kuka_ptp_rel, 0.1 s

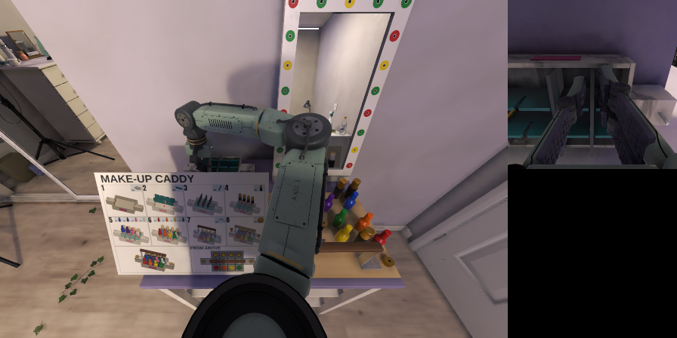R joints 25 106 -95 93 106 -84 67, 732 200 64, 0 0 -100, 1 100 0, 15. Torso joints 600. Base. Camera 238 0 554, 72 0 -70, 1 -100 0

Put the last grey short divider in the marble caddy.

PTP_REL {A1 0.02, A2 0.21, A3 0.32, A4 -0.10, A5 0.23, A6 -0.33, A7 -0.05}
